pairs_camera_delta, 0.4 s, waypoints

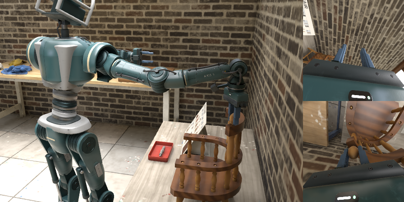R 325 74 1144, 1 95 32, -22 -31 92, 29. L -1 -286 1903, 96 9 -28, 0 -95 -32, 44. Base. Camera 965, 0 -95 -32

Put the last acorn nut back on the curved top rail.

R: position x=+0 y=+1 z=+0 rotation rx=+0.9 ry=+54.2 rz=+18.4 grip=-29 | L: position x=+0 y=+0 z=+0 | base forward=+0 left=+0 turn_left=+0.0
